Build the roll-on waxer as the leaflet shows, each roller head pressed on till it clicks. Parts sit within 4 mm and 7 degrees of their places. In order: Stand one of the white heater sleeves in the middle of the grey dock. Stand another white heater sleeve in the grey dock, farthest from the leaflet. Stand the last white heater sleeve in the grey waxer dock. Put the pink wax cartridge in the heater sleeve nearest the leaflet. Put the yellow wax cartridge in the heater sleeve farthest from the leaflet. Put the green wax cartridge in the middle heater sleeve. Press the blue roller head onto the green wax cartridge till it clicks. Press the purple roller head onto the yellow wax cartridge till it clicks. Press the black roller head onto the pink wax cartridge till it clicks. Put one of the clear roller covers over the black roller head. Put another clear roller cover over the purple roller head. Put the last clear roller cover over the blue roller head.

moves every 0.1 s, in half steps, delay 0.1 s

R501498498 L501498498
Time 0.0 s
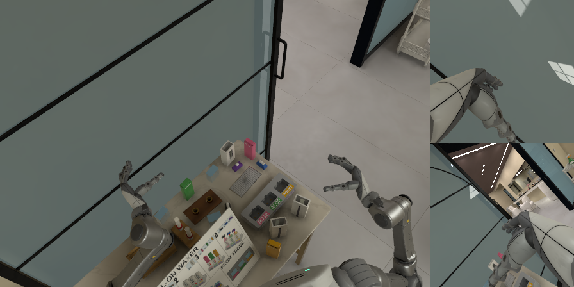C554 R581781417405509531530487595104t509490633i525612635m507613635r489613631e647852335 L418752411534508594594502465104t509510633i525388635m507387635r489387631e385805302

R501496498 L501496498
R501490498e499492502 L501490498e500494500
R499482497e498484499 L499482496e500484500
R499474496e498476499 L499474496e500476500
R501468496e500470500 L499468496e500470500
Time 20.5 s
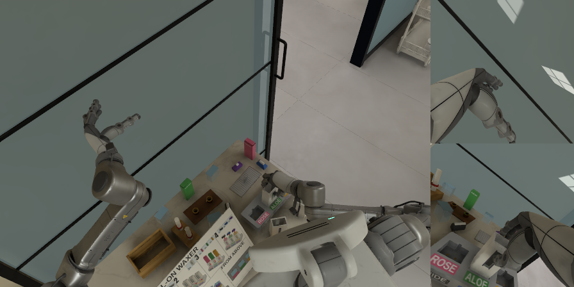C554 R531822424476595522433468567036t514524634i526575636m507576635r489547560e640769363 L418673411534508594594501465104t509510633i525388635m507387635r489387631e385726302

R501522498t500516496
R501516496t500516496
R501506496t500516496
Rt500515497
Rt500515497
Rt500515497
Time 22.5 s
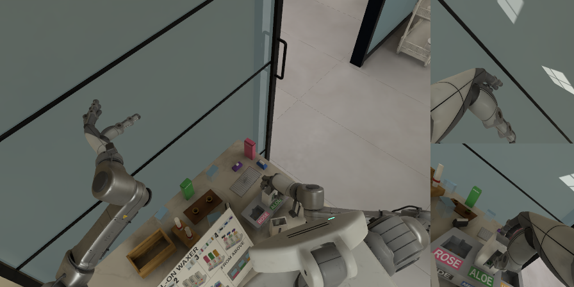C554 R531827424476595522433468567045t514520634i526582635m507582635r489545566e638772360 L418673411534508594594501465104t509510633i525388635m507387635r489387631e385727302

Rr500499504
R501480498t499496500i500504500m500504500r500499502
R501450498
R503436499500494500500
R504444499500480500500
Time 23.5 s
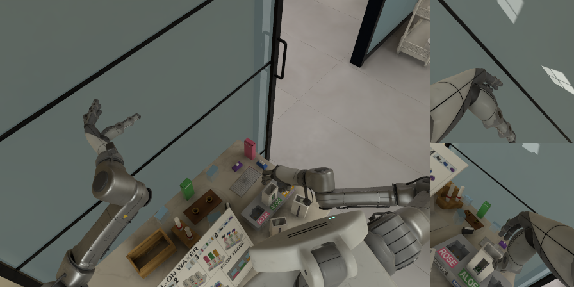C554 R533812423471595514416468543053t513516634i526585635m507586635r489543571e648751376 L418673411534508594594501465104t509510633i525388635m507387635r489387631e385727302

R526492491500460500500
R528494492500458500500
R526496491498458499500
R528498492498460499500
R528500492498460499500
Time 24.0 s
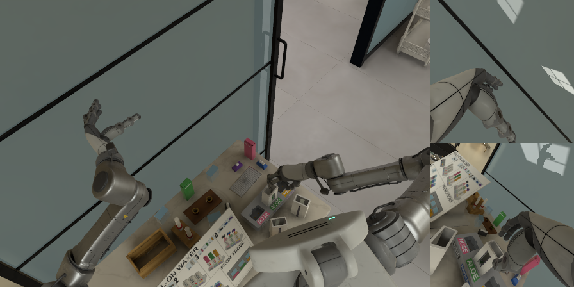C554 R539810421469595503406468510053t513516634i526585635m507586635r489543571e649729390 L418673411534508594594502465104t509510633i525388635m507387635r489387631e385727302

R526500491498458499500e466446548
R526500491501458498500e464458543
R526504489499458497500
R526504489499458497500
R526504489499458497500
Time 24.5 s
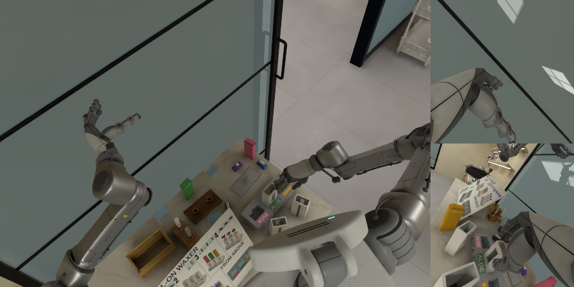C554 R546811418470595492408469476053t513516634i526585635m507586635r489543571e642715401 L418673411534508594594502465104t509510633i525388635m507387635r489387631e385726302

R524504491501458498500
R524506491501458498500
R524506491499458497500
R524504491499460497500
R522506490501460498500
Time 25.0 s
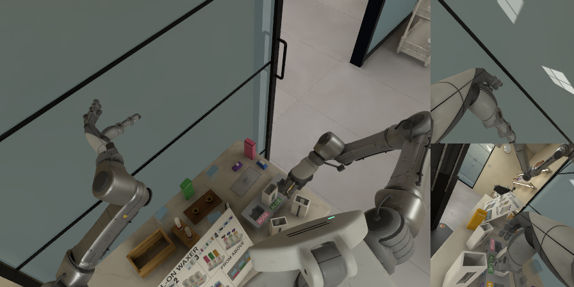C554 R553813416475595482423470444053t513516634i526585635m507586635r489543571e634712407 L418673411534509594594501465104t509510633i525388635m507387635r489387631e385726302

R522506490500458500500
R522506490500458500500
R520506489501462498500
R518506491501468498500
R511502493499478497500
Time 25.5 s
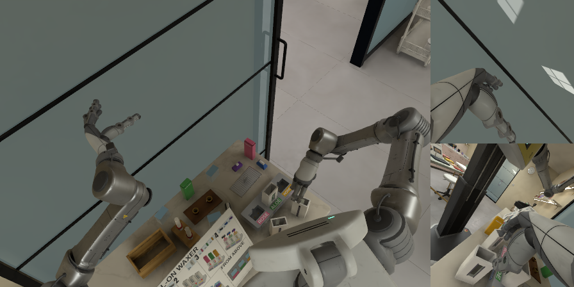C554 R559814414482595476446470421053t513516634i526585635m507586635r489543571e626713412 L418673411534509594594501465104t509510633i525388635m507387635r489387631e385726302

R508500496499488497500
R503500497501494498500
hold
hold
hold
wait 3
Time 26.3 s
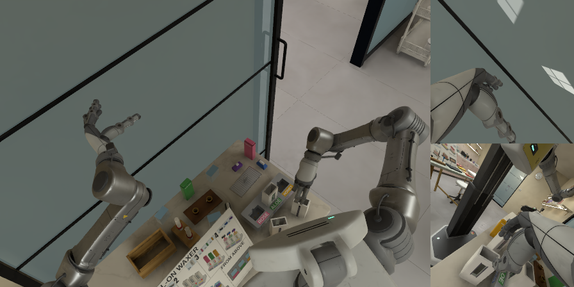C554 R560815413486596475453471417053t513516634i526585635m507586635r489543571e623713413 L418673411534508594594502465104t509510633i525388635m507387635r489387631e385726302

R504518495t500503500i500497500m500497500
R506540494t500505500i500499500m500498500
R506554494t500502500m500499500
R504554495t500501500i500499500m500499500
R504546495t500506499i500496500m500496499r500500499e476536503
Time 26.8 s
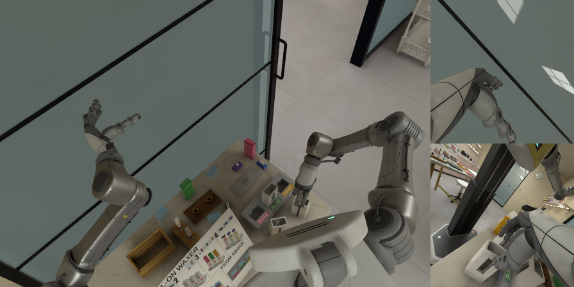C554 R561824413486596474453470417048t513520634i526584635m507584635r489543571e621719413 L418673411534509594594501465104t509510633i525388635m507387635r489387631e385726302

R501532496t500500501i500500501m500499500r500500501
R501516498t500498500i500500501r500500501
Ri500501500
hold
hold
Rt500502500i500498500m500499500
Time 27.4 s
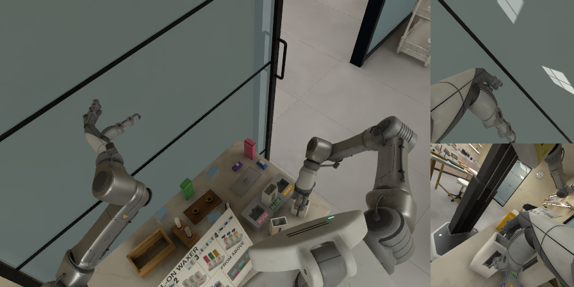C554 R561830413486596475453471417047t513519634i526583635m507582635r489543572e618724413 L418673411534508594594502465104t509510633i525388635m507387635r489387631e385726302

Rt501505500i500495500m500495500
hold
Rt501504500i500495500m500495500
Rt500499500i500495500m500501500
Ri500495500m500501500
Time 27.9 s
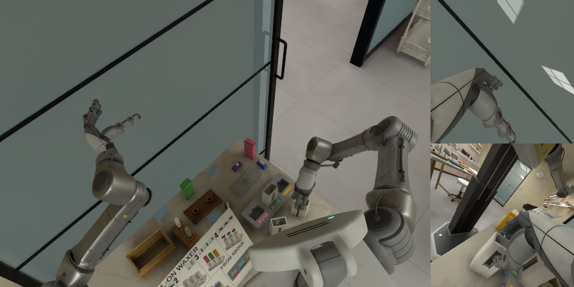C554 R561830413486596475453471417039t514523634i526577635m507578635r489543572e618724413 L418673411534508594594501465104t509510633i525388635m507387635r489387631e385726302

Rt500501500i500499500m500499500
Rt501509499i499499499m500495499r500500498
Rt501515498i499496499m500493498r500500497
Rt501510499i499496499m500495499r500500497
Rt500509498i499494499m500495499r500500497
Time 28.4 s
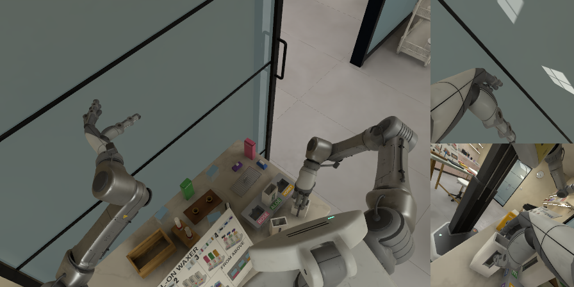C554 R561830413486596475453471417036t514524634i526576635m507577635r489543569e618724413 L418673411534508594594501465104t509510633i525388635m507387635r489387631e385726302

Rt500508498r500500497
Rt500508498r500500497
Rt500509498r500500497
Rt500509498r500501497
R501496498t500509499r500501497
R501474498500504500500t500509499r500501497
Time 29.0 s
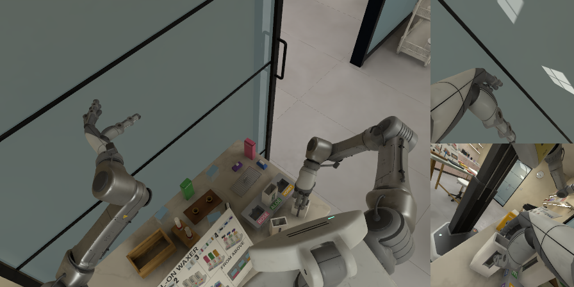C554 R561830413486596475453471417036t514524634i526576635m507577635r489544564e618724413 L418673411534508594594501465104t509510633i525388635m507387635r489387631e385726302

R501450498500510500500t500510498m500496499
R505444504500522500500t500511498r500501498
R509448511500532500500t500511498r500502499
R513456519499538502500t500512498m500495499
R518462524499540502500t500514497i499494498
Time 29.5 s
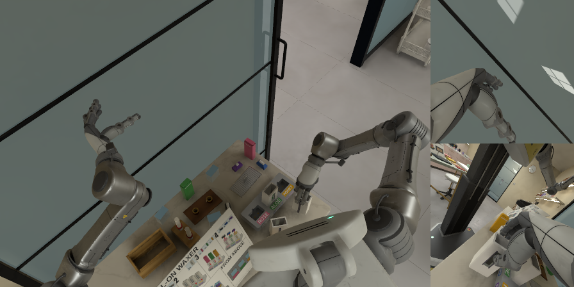C554 R562820414483596477441471424036t514524634i526575635m507576635r489546560e627716411 L418673411534508594594501465104t509510633i525388635m507387635r489387631e385726302

R520468529500540500500t500514497m500494498
R520472531500538500500t501515497i499492499m500493498
R519476533502538501500t500515497
R521480534502540501500t500515497
R520480536500540500500t500515497
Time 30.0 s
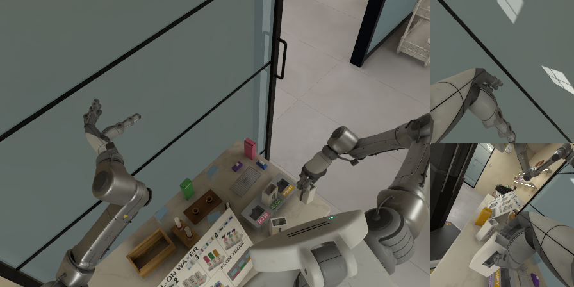C554 R567812423476596485418471450035t514524634i526575636m507576635r489547560e639710404 L418673411534508594594502465104t509510633i525388635m507387635r489387631e385726302

R518480537500538500500t500515497
R510478536502538501500t500515497
R501478536502538501500t500515497
R487478534502540501500t500516497
R475482528500540500500t500516497
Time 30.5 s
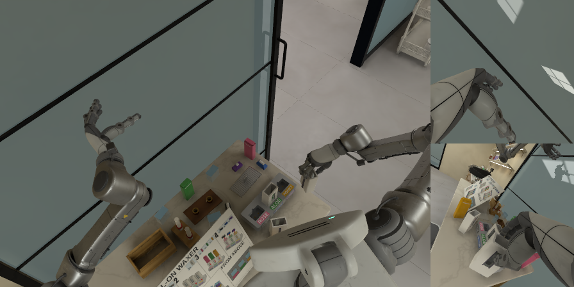C554 R570807434472596494406471481035t514524634i526575636m507576635r489547560e648707397 L418673411534509594594502465104t509510633i525388635m507387635r489387631e385727302

R463484518502538501500t500515496
R455488509502538501500t500515496
R451490502502540501500t500515496
R448494498503540499500t500515497
R447498494503538499500t500515497
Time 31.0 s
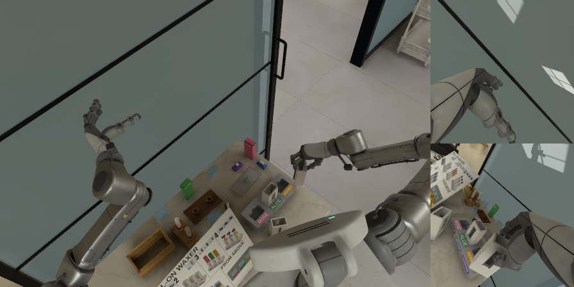C554 R561804439472596504405471516035t514524634i526575636m507576635r489547560e652709392 L418673411534509594594501465104t509510633i525388635m507387635r489387631e385726302

R449504495502538501500t500515497
R454512494502538501500t500515497
R459520496502540501500t500515497
R465528498502540501500t500515497
R473534498502538501500t500515497
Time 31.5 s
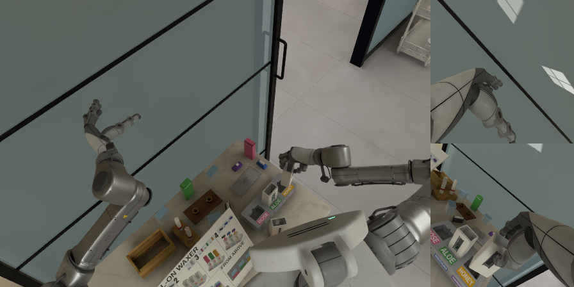C554 R549807439476596513416473547035t514524634i526575636m507576635r489547560e654734382 L418673411534509593594502465104t509510633i525388635m507387635r489387631e385726302

R484534497502534501500t500515497
R493528496502526501500t500515497
R495516496503516499500t500515497
R497506497t500515497
R499502497502502501500t500515497
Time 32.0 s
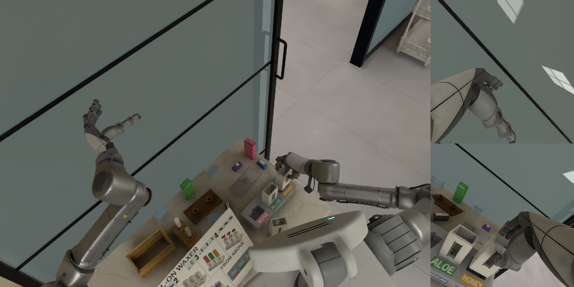C554 R546815439480596519431473567035t514524634i526575636m507576635r489547560e648756370 L418673411534508594594502465104t509510633i525388635m507387635r489387631e385726302

Rt500515497
Rt500515497
Rt499515497
Rt499515497
Rt499515497
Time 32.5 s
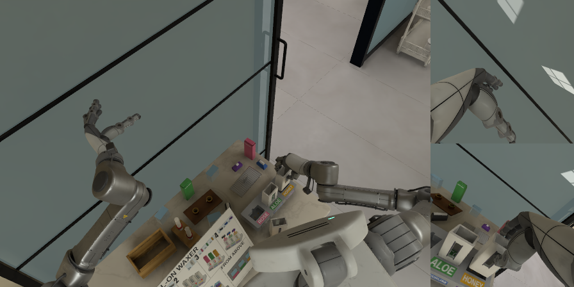C554 R545815439480596520432472568035t514524634i526575636m507576635r489547560e648757369 L418673411534508594594501465104t509510633i525388635m507387635r489387631e385727302

Rt499515497
Rt499515497
Rt499515497m500494499
Rt499516497
Rt499515497
R501498498t499515497m500494498
R499510497501502498500t499515497
R498522499t499515497
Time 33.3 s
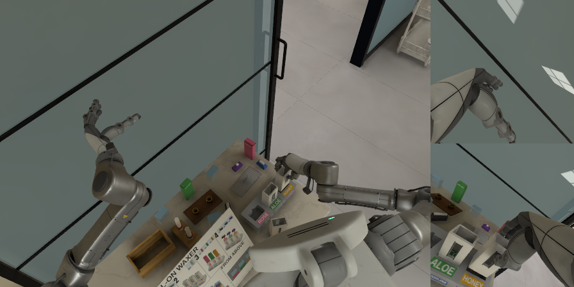C554 R545815439480596520432472568035t514524634i526575636m507576636r489547560e648757370 L418673411534508594594501465104t509510633i525388635m507387635r489387631e385727302

R498526499502502501500t499515497
R499522497t499515496
R501522496t499515496
R501524496t499515497
R503526499t499515497
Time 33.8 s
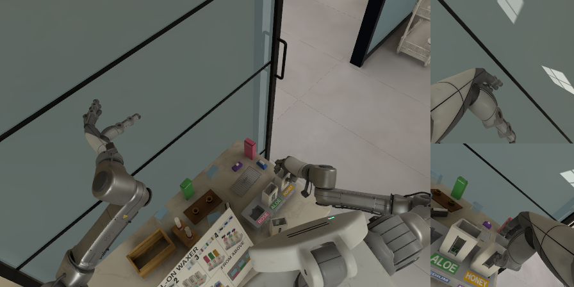C554 R545822439481596521433472568035t514524634i526575636m507576636r489547560e645763367 L418673411534508594594501465104t509510633i525388635m507387635r489387631e385726302

R501522498t499515497
Rt499516497
Rt499515497
Rt499515497
Rt499515497
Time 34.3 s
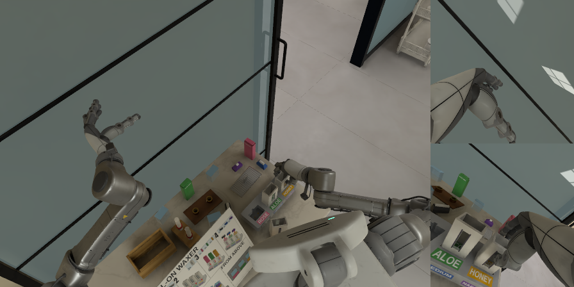C554 R545826439481596521433472569035t514524634i526575636m507576635r489547560e643765365 L418673411534508594594501465104t509510633i525388635m507387635r489387631e385727302

R501502498t499511498i500494499m500495499
Rt500504500i500498500m500498500
Rt500499500i499500500m500501500
Ri499501500
Rt500499500m500501500
Rt500499500i500501500m500501500
Rt500497500i500503500m500503500
Rt499496500i500507500m500505500r500499503
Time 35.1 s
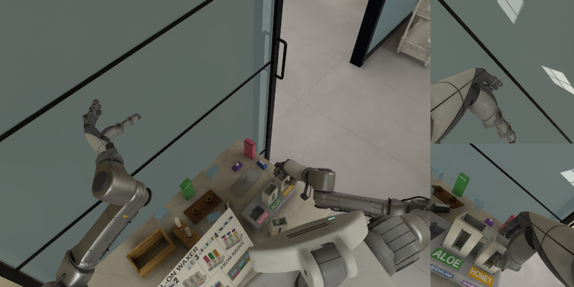C554 R545826439481596521433472569040t514522634i526577636m506578636r489547560e643765365 L418673411534508594594501465104t509510633i525388635m507387635r489387631e385727302

Ri500506499m500505500r500499506
Rt500499500i500502500m500502500r500499506
Rt500501500i500499500r500499506
Rm500499500r500498505
hold
